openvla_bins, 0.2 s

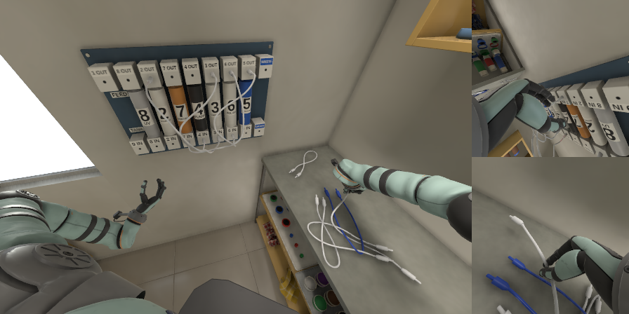R 479 148 670, 2 59 81, 100 4 -6, 0, tips 12 30 105, 14 46 106, 5 37 62. L -331 101 622, 5 -100 -5, -65 0 -76, 37, tips 13 -15 105, 18 -64 105, 3 -64 106. Base. Head 20 40. Camera 1503, -1 -75 -66

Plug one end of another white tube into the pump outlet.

128 128 128 128 128 128 0 128 127 128 128 128 129 128 128 128 128 128 128 128 128 128 117 128 128 128 128 128 128 128 128 128 128 128 128 128 128
